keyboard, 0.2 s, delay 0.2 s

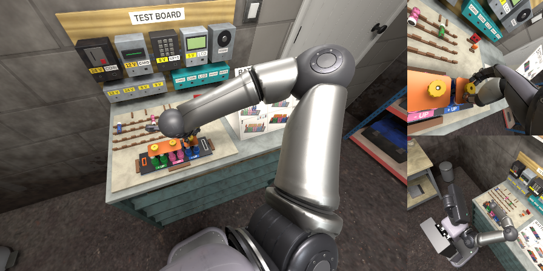R -50 437 334, 0 100 0, 35 0 94, 27, tips 13 19 104, 20 59 106, 6 59 105, -9 34 55. Base. Head -25 52. Camera 1384, 0 79 61, 100 0 0

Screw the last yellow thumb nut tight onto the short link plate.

> q22
